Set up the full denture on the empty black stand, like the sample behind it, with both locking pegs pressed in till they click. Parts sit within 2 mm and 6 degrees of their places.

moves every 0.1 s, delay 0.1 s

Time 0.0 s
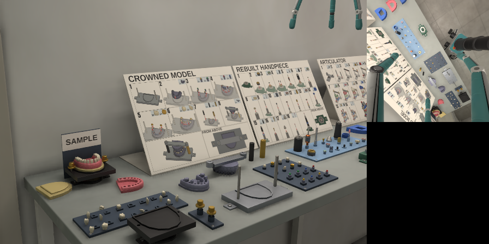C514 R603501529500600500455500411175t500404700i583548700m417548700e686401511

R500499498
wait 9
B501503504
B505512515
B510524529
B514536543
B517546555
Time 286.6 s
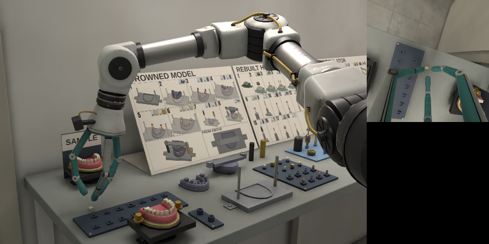C514 R455593454478598500454490588022t500483699i515508700m484509699e553507486

R498499497512459494500
R498499498511459494500
R498499497511459493500
R498499497511459493500
R497500497510460492500
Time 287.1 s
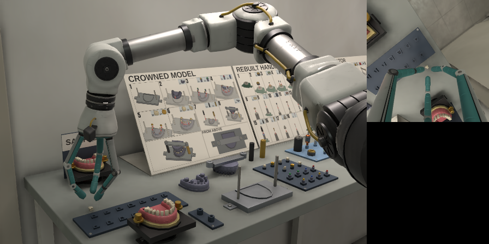C514 R454593453485599506412484544022t500483699i515508700m484509699e546501481

R498504497509464492500
R498507498507469493500
R500507498504480496500
R500503499502490498500
R501500499
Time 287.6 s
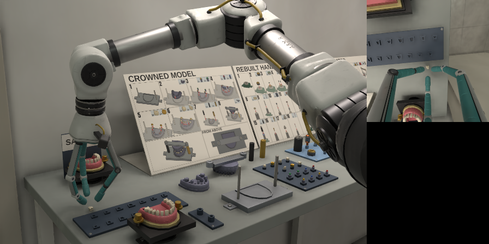C514 R453595453491599512400492495022t500483699i515508700m484509699e539499477

hold
hold
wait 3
R502498499
hold
hold
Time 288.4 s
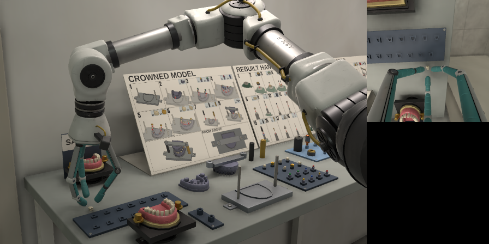C514 R453595453491599513401492493022t500483699i515508700m484509699e539499477

hold
R502503499
R502508500
R502511500
R501511500
R500509499
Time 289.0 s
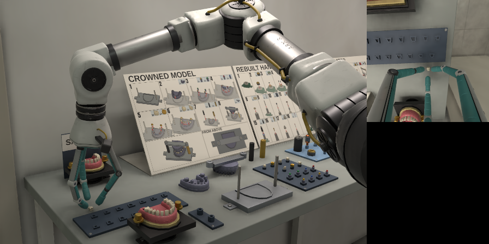C514 R453598453492599513401493493022t500483699i515508700m484509699e539499478

R501506499
hold
hold
Rt500502500i498499500m502499500
Rt500504500i496498500m504498500
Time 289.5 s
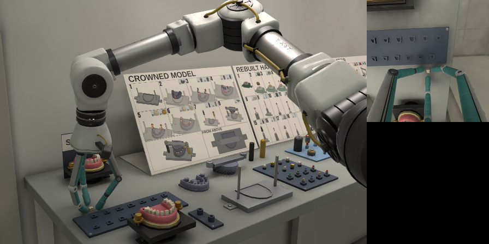C514 R453600453491599513401492493022t500483699i515508699m484509699e538500478

Rt500504500
Rt500504500i496498500m504498500
Rt500504500i497498500m504498500
Rt500504500i497498500m504498500
Rt500499500i501500500m504498500
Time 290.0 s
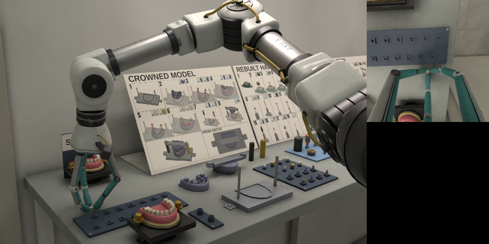C514 R453600453492599513401492493009t500489699i510506699m491506699e538500478

Rm504498500
Rt500501500i499499500m501500500
Rt500505499i495497499m504498498
R501500499m503498498
Ri495496498
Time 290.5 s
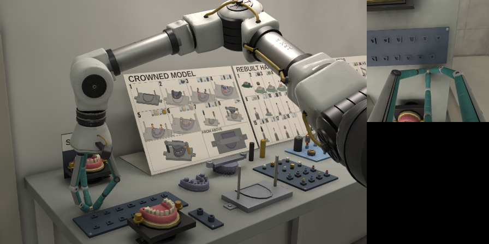C514 R453600453491599513401492493007t500490699i509506699m493504699e538500478

hold
hold
R501497500
R501493500
R501486499
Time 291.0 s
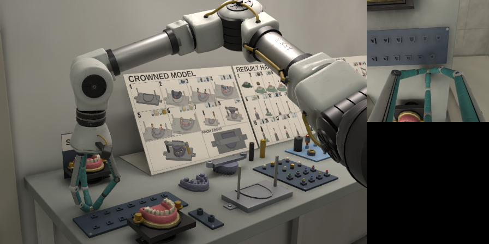C514 R453600453492599513401492493006t500490699i509506699m493504699e538500478

R501480499500501501500
R501478498499508501500
R502481497497518501500
R502487495495530501500i496495498
R503492494494539502500i496494498
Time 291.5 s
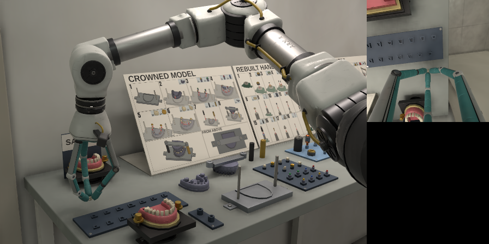C514 R453593453492599512400491505005t500490699i508506699m495503698e540498477

R502496494494545502500m500501501
R503497494494549502500
R503498494493550501500
R503498494493551500500
R503498494494551500500
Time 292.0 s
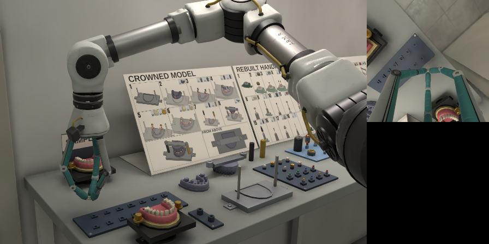C514 R454592450496600507425493566005t500490699i509505699m495504699e539495475

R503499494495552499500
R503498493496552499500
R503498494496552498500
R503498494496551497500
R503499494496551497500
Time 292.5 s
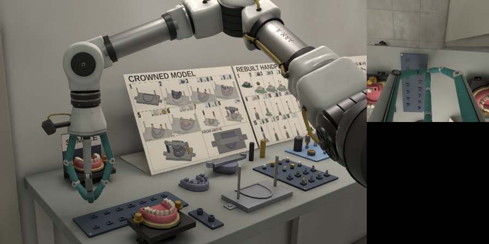C514 R455592448500600501490499600005t500490699i509505699m495504699e537492473

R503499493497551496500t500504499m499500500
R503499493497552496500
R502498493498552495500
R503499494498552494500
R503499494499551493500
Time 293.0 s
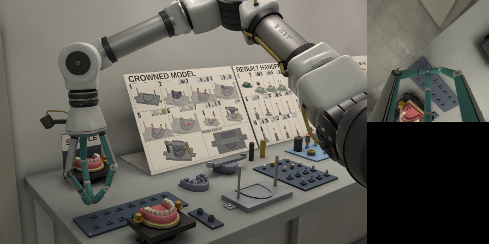C514 R456592445505600494561502579005t500490699i509505699m494503699e536488470

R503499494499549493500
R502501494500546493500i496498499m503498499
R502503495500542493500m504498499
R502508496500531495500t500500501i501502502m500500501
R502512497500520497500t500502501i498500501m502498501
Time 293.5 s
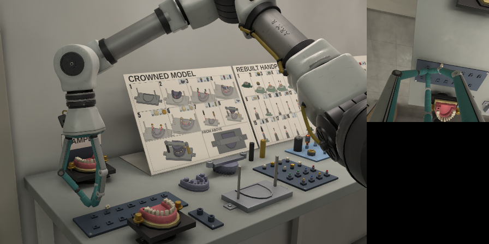C514 R457593443509599488597494524000t500493698i506503698m495503699e533484465

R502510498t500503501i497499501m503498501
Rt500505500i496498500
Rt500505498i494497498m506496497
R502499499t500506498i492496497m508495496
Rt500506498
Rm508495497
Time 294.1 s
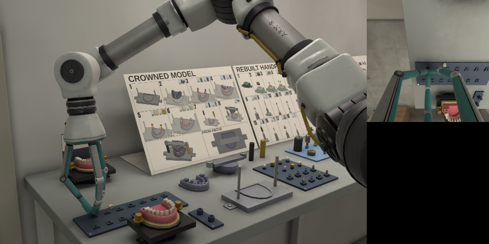C514 R458596442509599487599492512000t500495700i505503700m495503700e531485464

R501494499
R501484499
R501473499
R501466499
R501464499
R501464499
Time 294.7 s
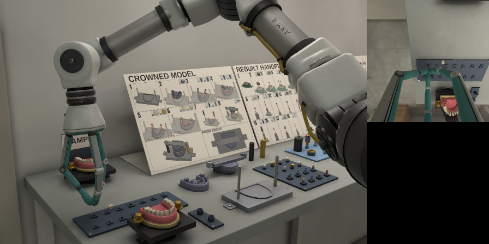C514 R458590442509599487599493512000t500495700i505503700m495503700e534482464

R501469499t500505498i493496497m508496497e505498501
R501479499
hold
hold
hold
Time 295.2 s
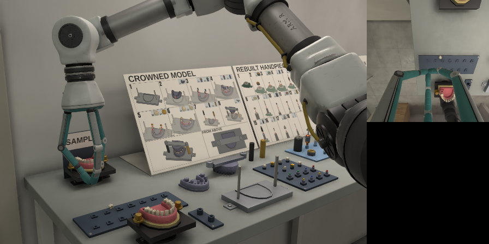C514 R457579442509599487599493512000t500495700i505503700m496503700e537480463

Rm507496497
Rt500495502i502501501m499501501
Rt500471506i525514506m474515506
Rt500435506i544525507m443533506
Rt500432501i569540498m433539499
Rt500456496m451528493
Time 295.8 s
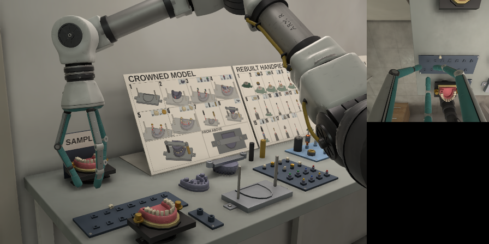C514 R457579442509599487599492512063t500459707i530517706m467520708e537480463

Rt500472493i531518492m475514492
hold
hold
R502498500500489502500t500500499i499500500m501499500
R503498502499478504500t500507500i494496500m506496500
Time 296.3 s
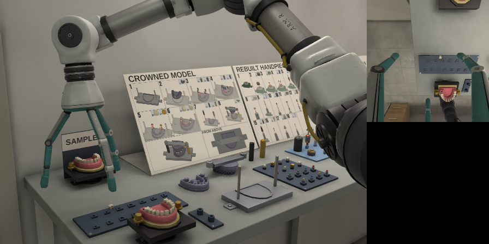C514 R457579442509599487599492512175t500404700i583548699m417549699e537480463

R504498503498469505500t500512500i489494500m510494500
R505499503498466505500t500511500i490494500m510494500
R505499503499465505500t500511500i490495500m510494500
R505499503499465505500t500511500i490494500m510494500
R504498503499465505500t500511500i490494500m510494500
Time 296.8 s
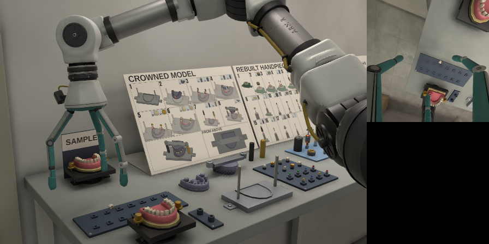C514 R458579444508599489587499550148t500419700i570540700m430540700e539484468

R504498503499465504500t500511500i490494500m510494500
R504498503499466504500t500511500i490494500m510494500
R504498503499466504500t500511500i490494500m510494500
R504499503499466504500t500511500i490494500m510494500
R504499503500465504500t500511500i490494500m510494500
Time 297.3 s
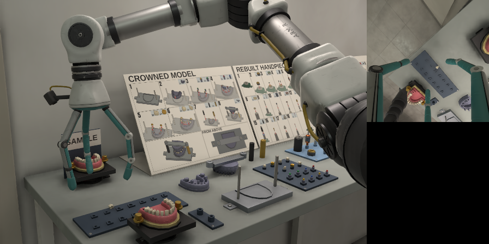C514 R460579445507599491552505585110t500438700i553530700m447531700e541488472

R504499503500465504500t500511500i490494500m510494500
R504498503500465504500t500511500i490494498m510494499
R505498503499465504500t500512490i489494487m511494488
R505498503499465503500t500512479i490494477m510494478
R504499503500465503500t500512470i490495472m510494471
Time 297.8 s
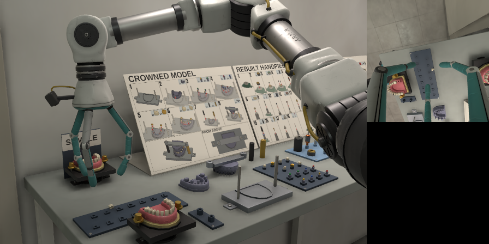C514 R461579447505600493503507600069t500458697i535520695m465520696e543492476

R504499503500465503500t500511479i491495482m508495481
R504499503501465503500t500511490i491495492m509495491
R504498503500466503500t500510498i492496498m508496498
R504498503500466503500t500505500i495497500m505498500
R504499503500465503500t500505500i496498500m504498500
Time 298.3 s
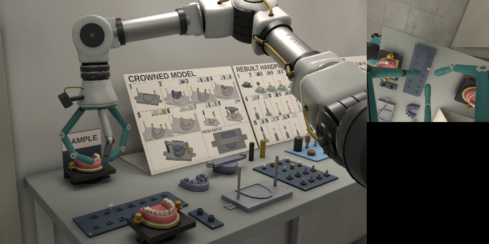C514 R462579449503600495454506588031t500478667i519511668m481511668e545496479

R504499503501465502500t500504498i495497498m505497498
R504498503501465502500t500502500i499499500m502499500
R505498503501465502500
R505499503501465502500
R505499503501465502500
